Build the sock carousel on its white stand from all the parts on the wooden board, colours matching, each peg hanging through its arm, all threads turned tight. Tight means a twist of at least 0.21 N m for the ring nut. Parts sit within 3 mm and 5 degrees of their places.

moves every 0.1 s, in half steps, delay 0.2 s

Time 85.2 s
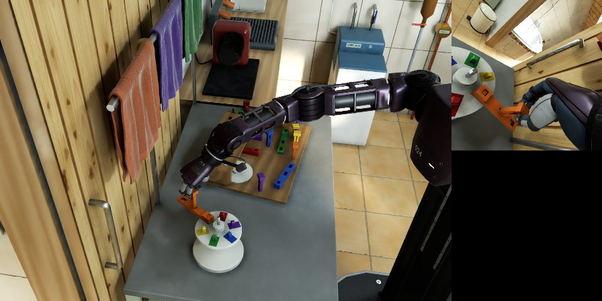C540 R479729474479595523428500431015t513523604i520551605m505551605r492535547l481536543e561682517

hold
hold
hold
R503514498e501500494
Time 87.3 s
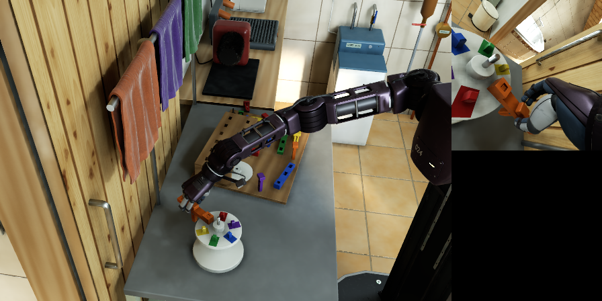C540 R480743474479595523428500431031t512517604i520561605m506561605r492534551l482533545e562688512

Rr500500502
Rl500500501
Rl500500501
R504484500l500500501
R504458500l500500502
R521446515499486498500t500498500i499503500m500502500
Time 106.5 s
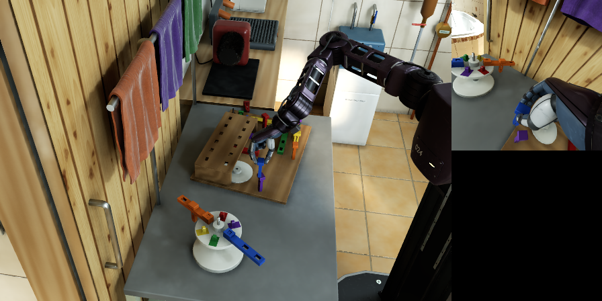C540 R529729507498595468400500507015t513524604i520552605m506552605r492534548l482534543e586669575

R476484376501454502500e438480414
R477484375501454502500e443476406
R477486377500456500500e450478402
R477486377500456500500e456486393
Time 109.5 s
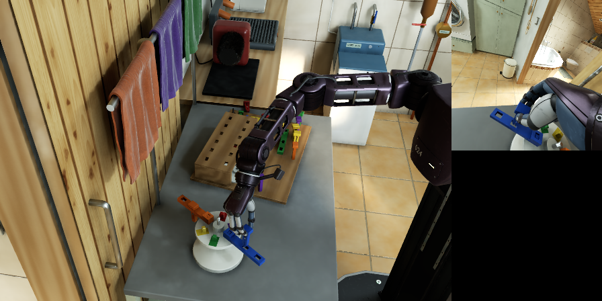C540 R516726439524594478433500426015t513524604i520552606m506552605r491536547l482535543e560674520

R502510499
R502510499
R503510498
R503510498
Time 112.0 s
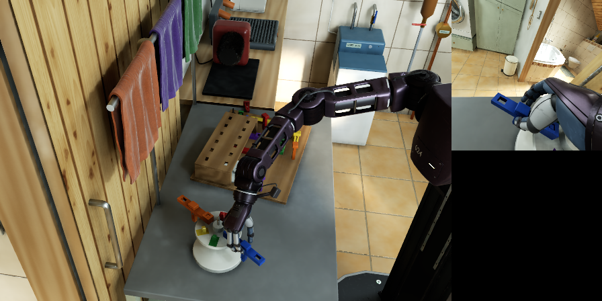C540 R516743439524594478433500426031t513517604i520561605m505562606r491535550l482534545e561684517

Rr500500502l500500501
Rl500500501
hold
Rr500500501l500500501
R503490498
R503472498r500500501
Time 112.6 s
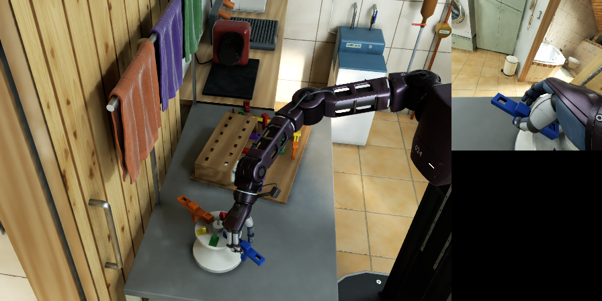C540 R516743439524594478433500426030t513518604i520561605m505561606r491534554l481534548e561684517

R502452499t500498500i500501500m500501500
R502440499
R502440499
R503450498
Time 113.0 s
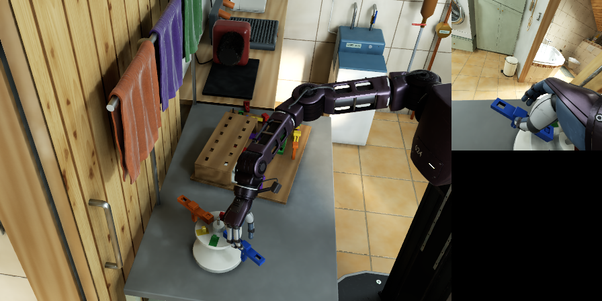C540 R516737439524594478433500426031t513517604i520562605m505561606r491534555l481534549e561681518

R503464498
hold
hold
hold
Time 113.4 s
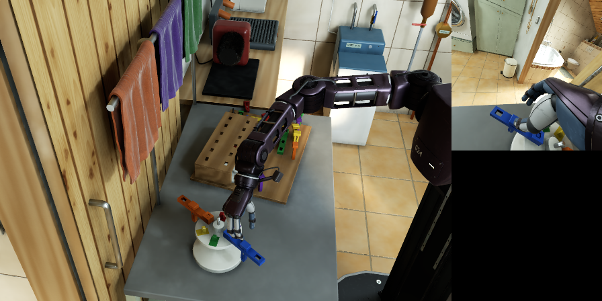C540 R516728439524595478433500426033t513516604i520562605m505562606r491534555l481534549e560675519

B500501499
B501506491
B503515477
B506526459
R503498493 B509535445
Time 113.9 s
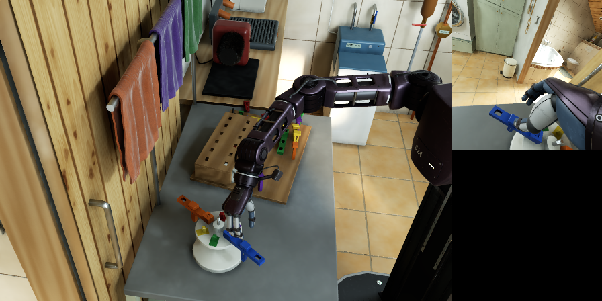C540 R515728442523594477431499428033t513516604i520562605m505562606r491534555l481534549e561675520

B511542434
B513546428
B513546428
B512542433
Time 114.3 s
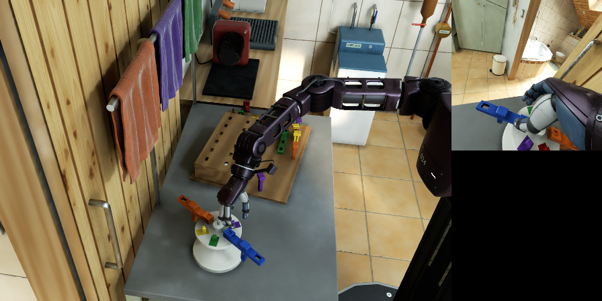C540 R509728451519595473419500441033t513516604i520562605m505562606r491534555l481534549e569675520

B509536442
B507529454
B504519470
hold
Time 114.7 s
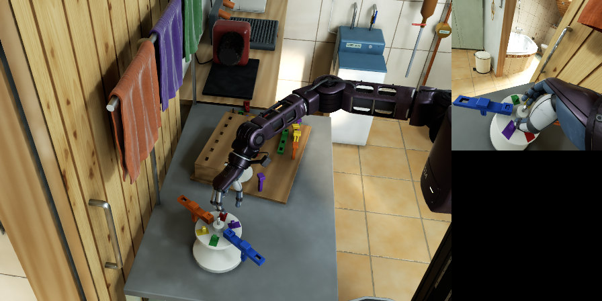C540 R506728461515594471411500454033t513516604i520562605m505562606r491534555l481534549e574675520

hold
hold
hold
hold
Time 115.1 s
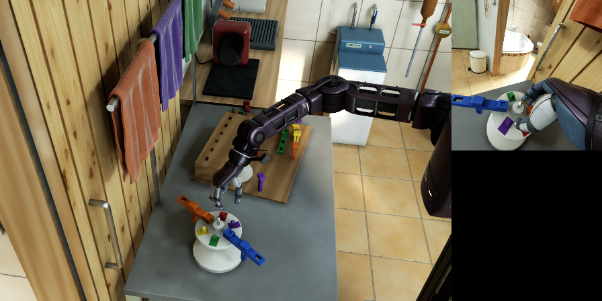C540 R505728463514594470409500458033t513516604i520562605m505562606r491534555l481534549e577675520

hold
hold
hold
R504500502
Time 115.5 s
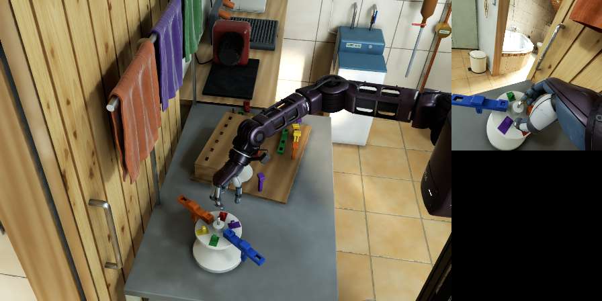C540 R505728463514594470409500458033t513516604i520562605m505562606r491534555l481534549e577675520

R515502516504504502500
R529504538509506504500
R546508565513510506500
R555510583516514506500
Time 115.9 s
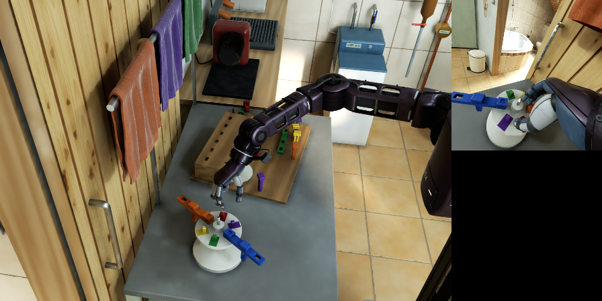C540 R507728465512595471409500459033t513516604i520562605m505562606r491534555l481534549e577675522

R564514594519516507500e555462579
R567514597520516506500
R568514599520516506500
R566516600522516505500
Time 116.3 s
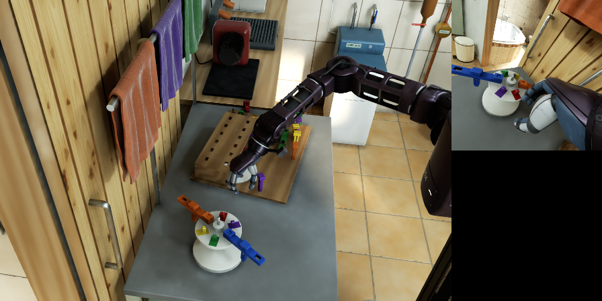C540 R517731483505598481405499468033t513516604i520562605m505562606r491534555l481534549e586669536

R566516600522516505500
R565516599521516503500
R565516599521516503500e575502552
R565516599521516503500e577500546
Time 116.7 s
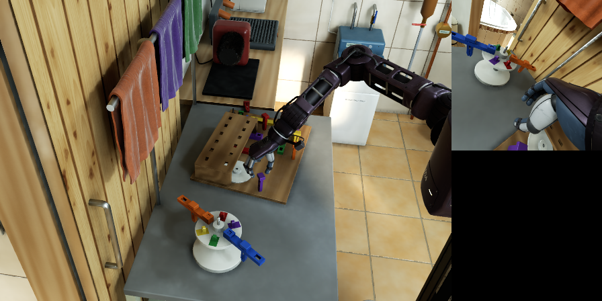C540 R530734503500600495402499478033t513516604i520562605m505562606r491534555l481534549e600667549

R566516600523516502500
R565514599523516502500
R565516599522516500500
R565516599522516500500
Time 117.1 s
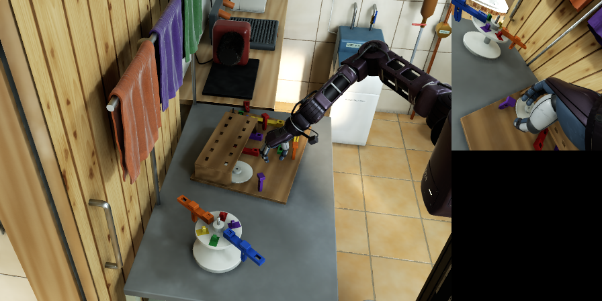C540 R544737526498599511400499490033t513516604i520562605m505562606r491534555l481534549e619668561

R563516600522516500500
R563516600523516499500
R557516590521514499500
R549518578518512498500
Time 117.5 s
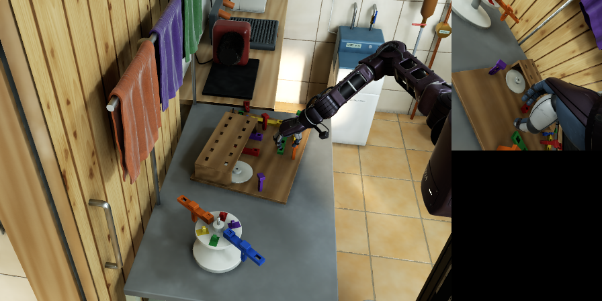C540 R556740544499597524400499500033t513516604i520562605m505562606r491534555l481534549e631670564

R533528552512508500500
R519534526507506500500
R507526507
hold
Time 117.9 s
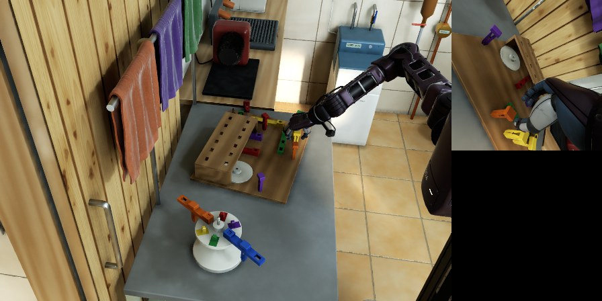C540 R565746558502594534400500507033t513516604i520562605m505562606r491534555l481534549e642673566

hold
hold
R497510499
R496522500499502498500
R497528499
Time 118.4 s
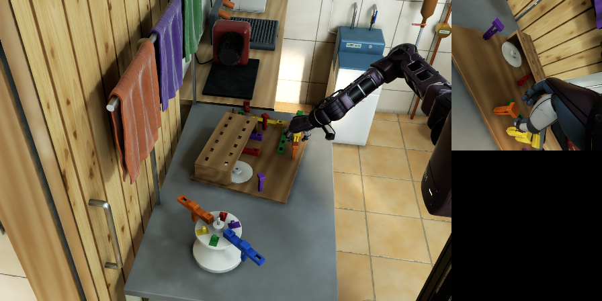C540 R565747558502594534400500508033t513516604i520562605m505562606r491534555l481534549e642673566

R499526498t500505500i500495500m500494500l501499501
R501518497
R501510497t500505500i500494500m500494500
Rt500504500i500494500m500494500
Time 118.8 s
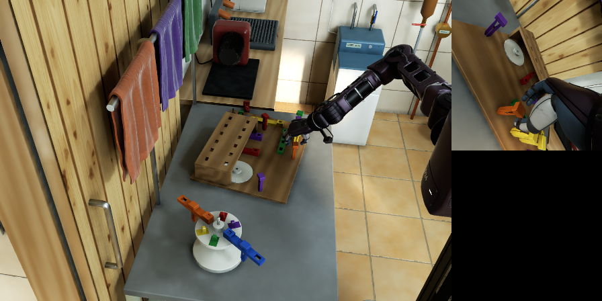C540 R564752559503594534400500509029t513518604i520560606m505559606r491534555l482533550e638675565

Rt500504500i500494500m500494500
Rt500504500i500494500m500494500
Rt500499500i500494500m500499499
Rt500504499i500498499m500497498
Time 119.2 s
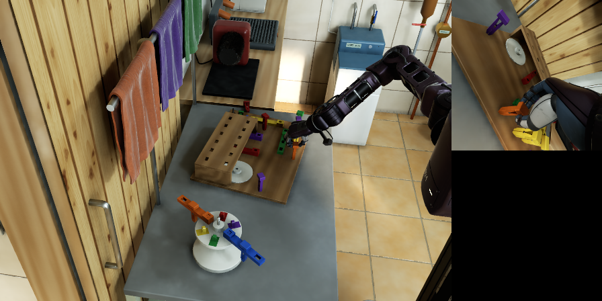C540 R564753559503594534400500509018t513522605i520553606m505553606r492534556l482533550e638675565

Rt501511497i499497498m500495497r500500498l500500499
Rt501517495i499495497m500493497l500500498
R501484497i499494498r500500497l501500498
R501458497i499493498m499492497l501500498
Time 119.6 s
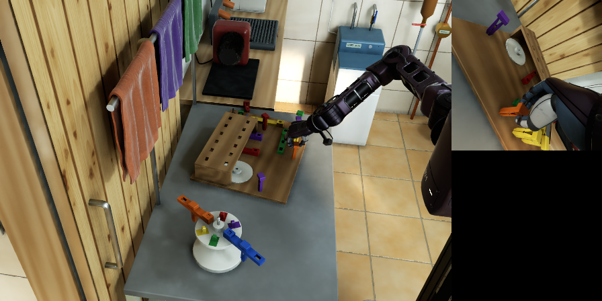C540 R564753559503594534400500509016t513523604i520552605m506551605r492534555l482533550e638675565

R501428497503500501500r500500498l501500498
R501406497r500500498
R501404497r500500498l500500498
R501418497
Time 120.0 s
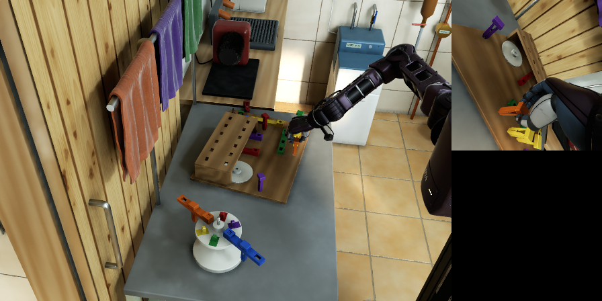C540 R564746559503594534400500509015t513523604i520552605m505551605r492534552l483533547e641673566

R501446497r500500498l500500498
R499474498
hold
Rr500501498l500501499
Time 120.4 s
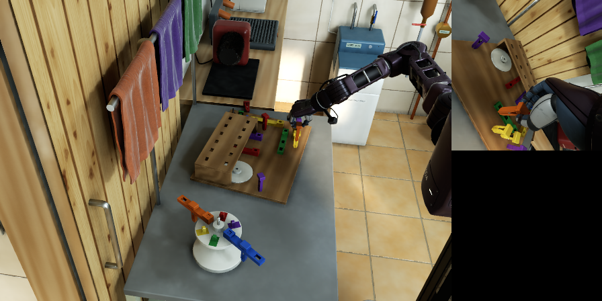C540 R565730559503594534400500509015t513523604i520552605m505551605r492534550l482533545e647671566

hold
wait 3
R498500497
hold
hold
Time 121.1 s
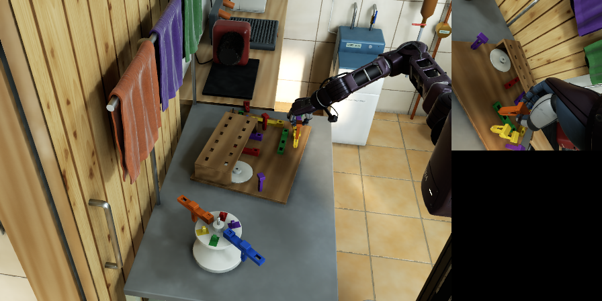C540 R565730559503594535400500509015t513523604i520552605m505551605r492534548l482534544e647671566

hold
B500500501
B501503509
B501508524
B502514541
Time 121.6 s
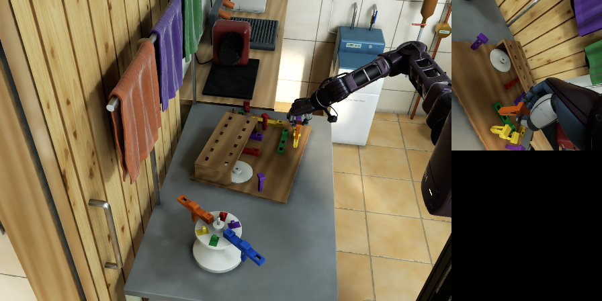C540 R564730558503594535400500509015t513523604i520552605m505551605r492534548l482534544e647671566

B503519555
B504523565
B504525571
B503525573
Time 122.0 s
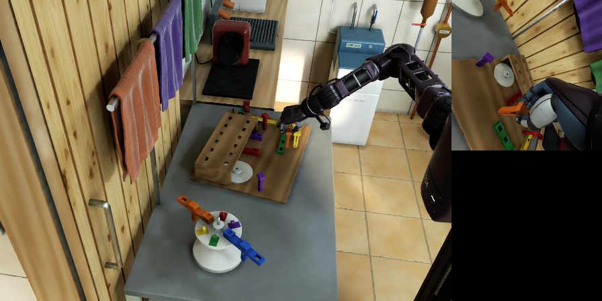C540 R549730540499594535400500496015t513523604i520552605m505551605r492534548l482534544e627671556

B503523568
B503520560
B503516546
B502510529
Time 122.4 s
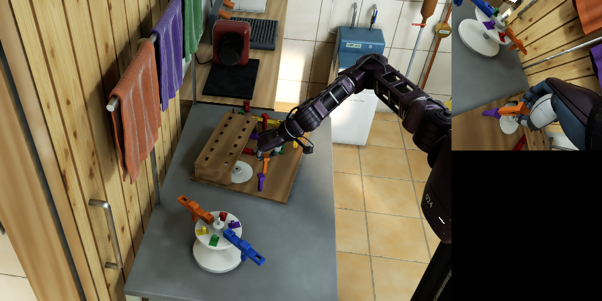C540 R530730506492594534403500477015t513523604i520552605m505551605r492534548l482534544e603671538

hold
hold
hold
hold
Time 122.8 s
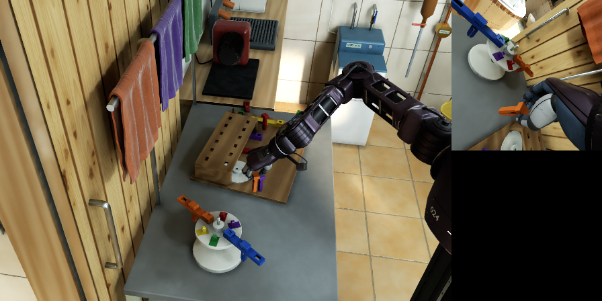C540 R524730493490594533405500470015t513523604i520552605m505551605r492534548l482534544e598671533

hold
hold
hold
hold
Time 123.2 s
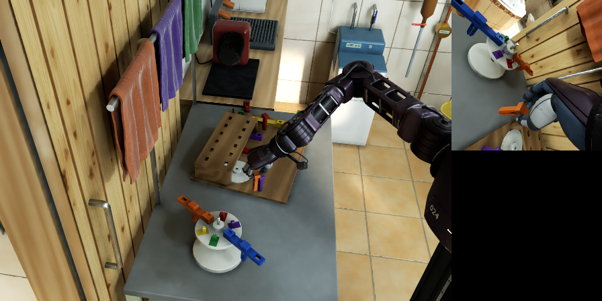C540 R525730494490594533405500470015t513523604i520552605m505551605r492534548l482534544e598671533

R496498498
R479496492500494500500
R453492485500486500500
R422488481497478499500
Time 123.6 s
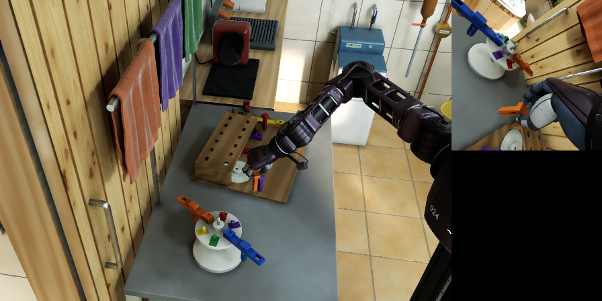C540 R524730494490594533405500470015t513523604i520552605m505551605r492534548l482534544e597671532

R401484475497474499500
R387482472497470499500
R382482471497468499500
R380482472497466499500e418486431
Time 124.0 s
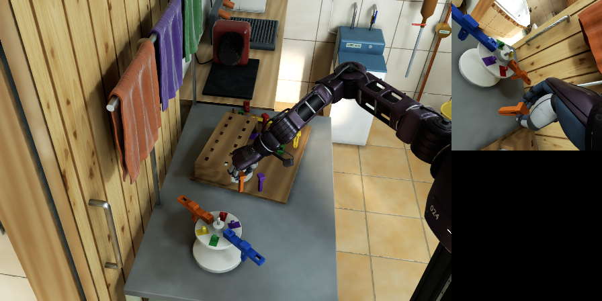C540 R508727491486594530410501456015t513523604i520552605m505551605r492534548l482534544e585669526

R383480472498468501500
R390480473498470501500
R404486476498474501500
R432504482498480501500
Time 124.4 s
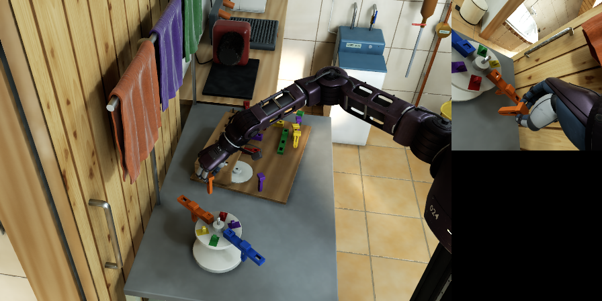C540 R488725486482595525421501439015t513523604i520552605m505551605r492534548l482534544e573667516

R460518490501488502500
R485518495
hold
R503500498
